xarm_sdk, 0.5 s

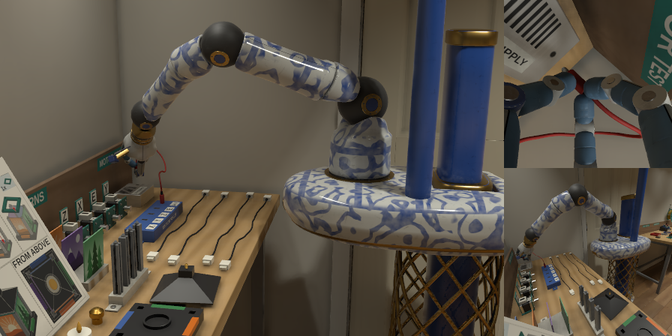R 683 -201 100, 37 -64 -68, 33 -59 74, 9, tips 0 -21 147, 8 0 143, -8 1 143. Base. Camera 66 1374 510, 17 -95 -25, -98 -18 0
arm.set_servo_cartesian([682.7, -200.5, 100.3, 132.6, -0.6, 29.8])
arm.set_gripper_position(51)
arm.move_thumb(0.0, -20.6, 146.7)
arm.move_index(7.9, 0.2, 143.0)
arm.move_middle(-8.2, 0.5, 143.0)
base.move(0.0, 0.0, 0.0)

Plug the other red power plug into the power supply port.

arm.set_servo_cartesian([681.7, -200.1, 90.5, 129.1, -0.4, 29.9])
arm.set_gripper_position(33)
arm.move_thumb(0.0, -20.7, 146.7)
arm.move_index(-6.1, -0.9, 135.6)
arm.move_middle(5.7, -1.0, 135.7)
base.move(0.2, -0.2, 0.0)
